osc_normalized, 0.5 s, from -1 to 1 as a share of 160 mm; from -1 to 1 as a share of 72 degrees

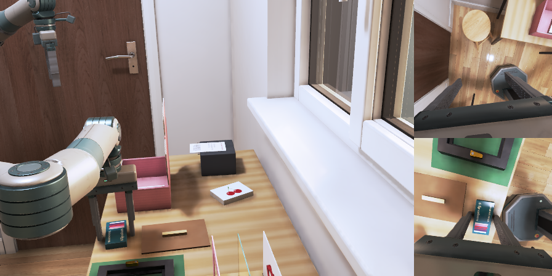R 500 -276 775, 0 0 -100, -97 22 0, 66. L 458 348 1043, 0 0 -100, 0 -100 0, 128. Base. Camera 359 -1220 1352, 36 87 -35, 92 -40 -5

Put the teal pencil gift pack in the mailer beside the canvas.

[0.012, 0.012, 0.251, 0.000, 0.002, 0.010, 0.31, 0.000, 0.000, 0.000, 0.000, 0.000, 0.000, -1.00, 0.000, 0.000, 0.000]
